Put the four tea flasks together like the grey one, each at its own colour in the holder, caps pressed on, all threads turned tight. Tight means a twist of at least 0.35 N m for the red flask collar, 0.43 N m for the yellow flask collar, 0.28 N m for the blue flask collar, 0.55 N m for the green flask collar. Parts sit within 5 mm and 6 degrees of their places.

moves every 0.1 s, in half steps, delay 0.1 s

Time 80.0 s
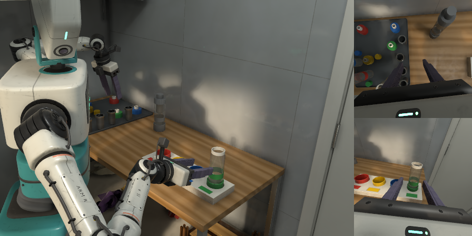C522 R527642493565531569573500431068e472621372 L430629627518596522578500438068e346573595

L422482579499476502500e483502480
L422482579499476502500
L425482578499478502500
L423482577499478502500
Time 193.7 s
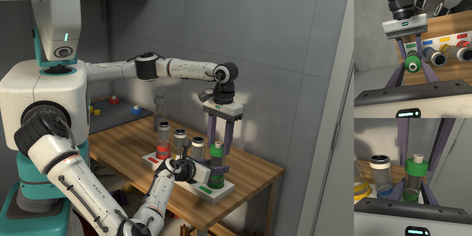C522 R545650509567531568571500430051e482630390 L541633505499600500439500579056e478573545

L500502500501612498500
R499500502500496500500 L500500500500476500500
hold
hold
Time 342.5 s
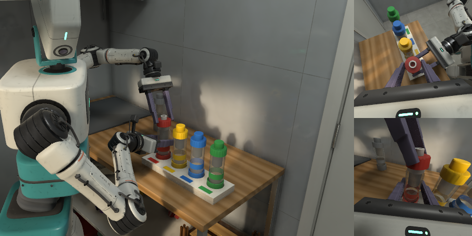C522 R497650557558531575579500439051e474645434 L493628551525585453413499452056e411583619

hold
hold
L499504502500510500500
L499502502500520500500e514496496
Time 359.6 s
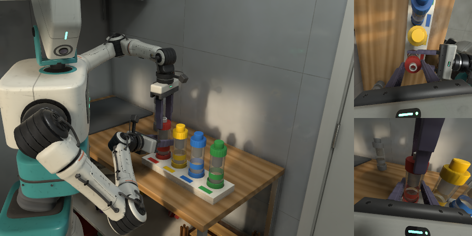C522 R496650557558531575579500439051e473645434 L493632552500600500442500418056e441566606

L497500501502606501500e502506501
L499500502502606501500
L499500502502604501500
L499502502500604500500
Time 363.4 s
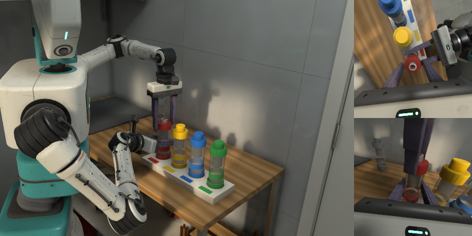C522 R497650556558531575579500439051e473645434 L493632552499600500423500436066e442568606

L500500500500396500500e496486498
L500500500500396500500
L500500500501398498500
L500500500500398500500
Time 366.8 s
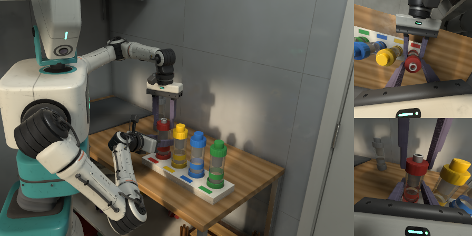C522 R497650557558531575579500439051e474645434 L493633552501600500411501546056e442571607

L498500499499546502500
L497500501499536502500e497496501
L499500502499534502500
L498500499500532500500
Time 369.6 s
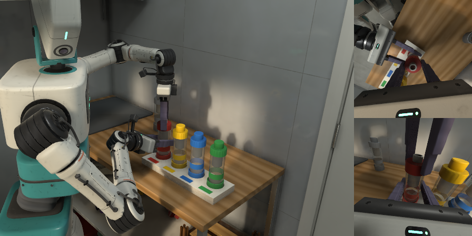C522 R497650556561532573576500436051e472646436 L493633552501600500505500600056e442574607

hold
hold
hold
hold
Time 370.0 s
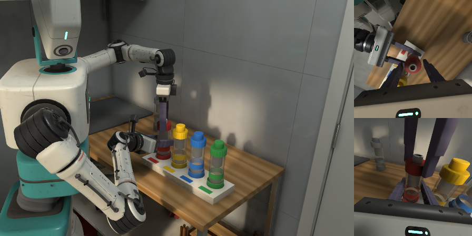C522 R497650556559531574578500438051e473646435 L493633552500600500507500600071e442573607

hold
hold
L499474502500496500500
L495448504500490500500
L485436512500484500500
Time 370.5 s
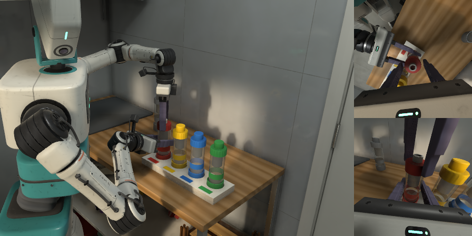C522 R497650556559531574578500438051e473646435 L493631552500600500506500600071e442573607

L472440524500480500500
L454458539500478500500
L439480551499474502500e428498534
L426502563499470502500
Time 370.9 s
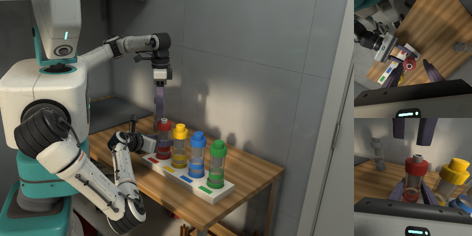C522 R497650556559531574578500438051e473646435 L487619557501600500492500600071e436569610

L419516568499466502497
L418522570500464500500
L419526568502464501500
L422528567501464503500
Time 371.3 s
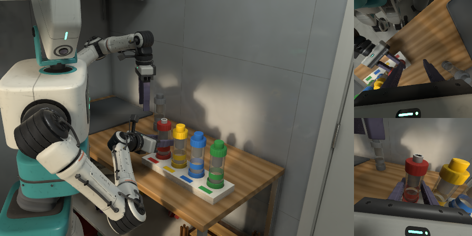C522 R497650556559531574578500438051e473646435 L470621572501600499468501595071e413574618

L422526565501462503494
L423524564500462500500
L425524564500464500500
L425524564501464503500
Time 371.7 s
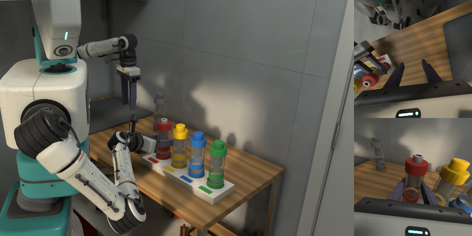C522 R497650556559531574578500438051e473646435 L453627586501600500442501582062e388582618

L426522563501464503495
L427520561502464501500
L427520561502462501497e408500451
L427518561500462500500e414478445
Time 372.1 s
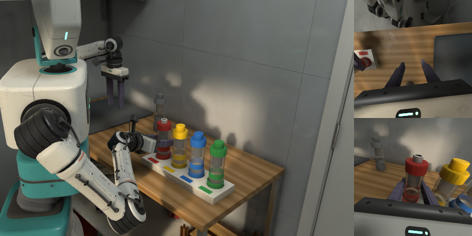C522 R497650556559531574578500438051e473646435 L437632600501600500422501563057e366588610

L426516563499464502497e423462445
L428516564502464501500e433452442
L428516564502462501500e447462447
L428514564502462501500e458486455
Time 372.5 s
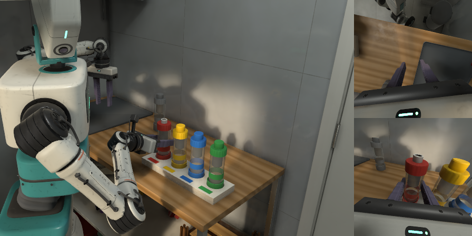C522 R497650556559531574578500438051e473646435 L421636614501600499408501538051e348581598

L428514564502464501500e466498462
L425516564502464501500e472500467
L423516564500464500497e478502473
L424516566500462500500e485502481
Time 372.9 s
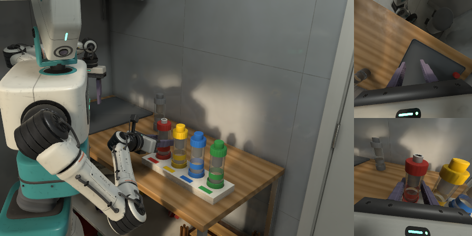C522 R497650556559531574578500438051e473646435 L405639628500600500401500511051e341579589

L424516566502462501500e492504489
L423516568502464501500
L421518569502464501500
L420520571501464503500
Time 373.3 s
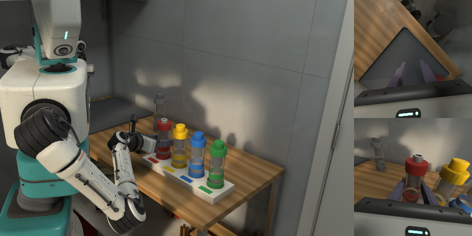C522 R497650556559531574578500438051e473646435 L388643642501600500401501483048e338580586

L420522573501464503500e510510515
L420526573502466501500
L421530572502466501500
L428532568502470501500
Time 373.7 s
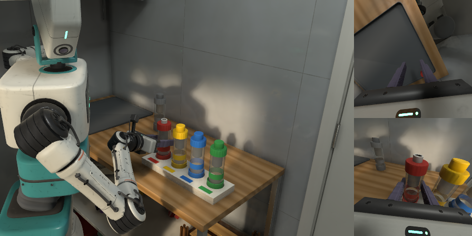C522 R497650556559531574578500438051e473645435 L370648658501600499410500457048e341581589

L438536562502474501500
L451538551502482501500
L464536538504490502500
L481532524
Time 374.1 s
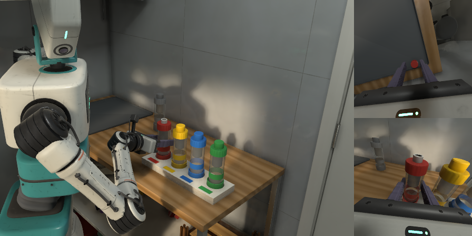C522 R497650556559531574578500438051e473645435 L356655671501600499420500440048e347583597

L491526513
L497514505
hold
L502500501
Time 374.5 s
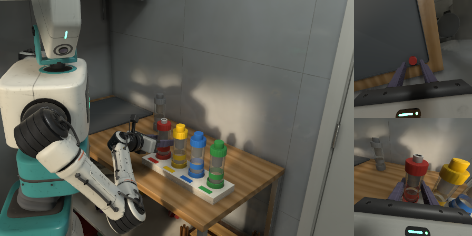C522 R497650556559531574578500438051e473645435 L352661674500600500421500439048e350585599

hold
hold
L500514500e501514503
L501528498
L502534501
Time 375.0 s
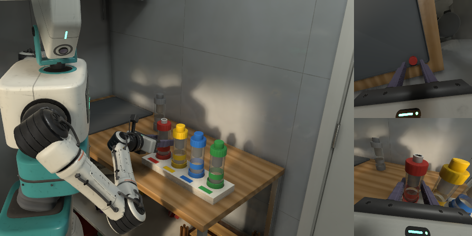C522 R497650556559531574578500438051e473646435 L352662674500600501421500439048e350586599

L502530501
L500524500
L500516500
L500508500
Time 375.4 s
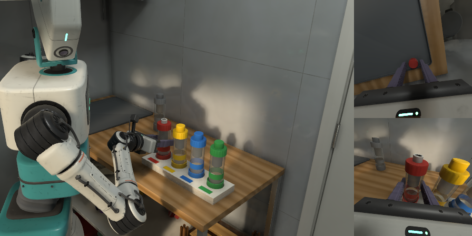C522 R497650556559531574578500438051e473646435 L353669674500600501421500439048e351589600

hold
hold
L500500500500500500473
hold
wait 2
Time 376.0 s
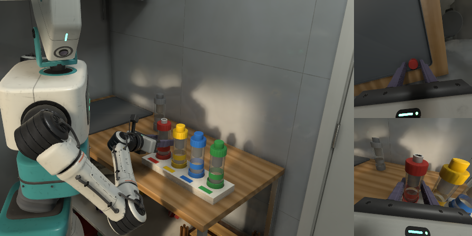C522 R497650556559531574578500438051e473646435 L353670674500600501421500439048e351590600

hold
hold
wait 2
L510480489
L523460478
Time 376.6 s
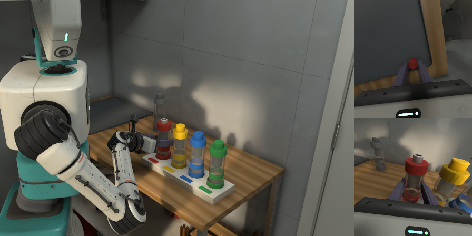C522 R497650556559531574578500438051e473646435 L353670674500600501421500439033e351590600

L542454459
L561458444498500499500e462482460
L570462435e466486462
L575468431e473488470
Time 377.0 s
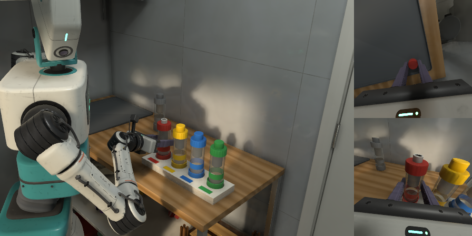C522 R497650556559531574578500438051e473646435 L362661666499600501421500439033e344585593

L578472430e482490475
L579474431e487492482
L579474431e492494489
L580476429
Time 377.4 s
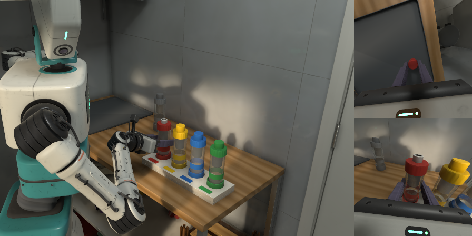C522 R497650556559531574578500438051e473646435 L378654652500600501421500439033e339582587

L580476429
L579476431
L581476432e510500515
L581476432e517502523
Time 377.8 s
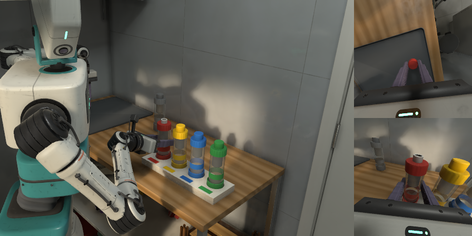C522 R497650556559531574578500438051e473646435 L395648636500600501421500439033e339580587

L581474432e524502531
Re500500500 L578474433
L578474433e538496540
L578474433e550492547
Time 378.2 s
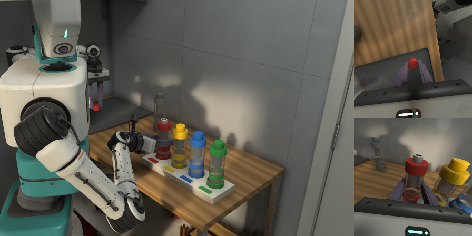C522 R497650556559531574578500438051e473645435 L413643622500600501421500439033e343581593

L580472434e556496552
L580472434e568506556
L580470434
L578472433
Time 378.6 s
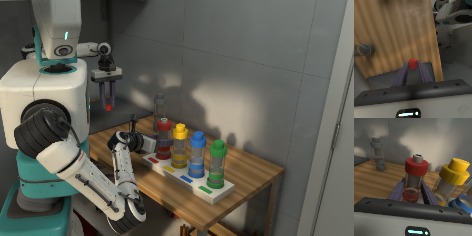C522 R497650556559531574578500438051e473646435 L430637607500600501421500439033e356580604

L578470435
L578470435
L578468435
L578468433
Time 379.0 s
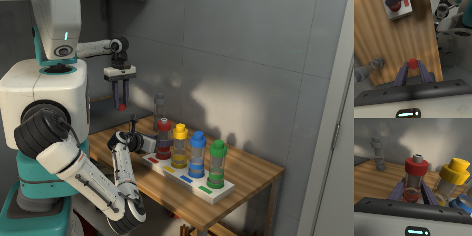C522 R497650556559531574578500438051e473646435 L447630592500600501421500439033e378581616

L578468433
Re500498500 L578466433e631494501
L578466433e625488489
L578466435e616472478
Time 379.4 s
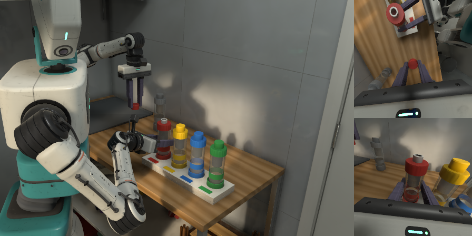C522 R497650556559531574578500438051e473646435 L464623578500600500421500439033e408582619

L578470433e602454470
L576470434e587442464
L571476438e570440462
L563486445e561456462
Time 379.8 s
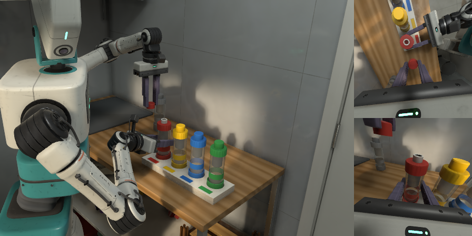C522 R497650556559531574578500438051e473646435 L481616563499600501421500439033e431573613

L550502456
L535518469
L520526483
L508524493
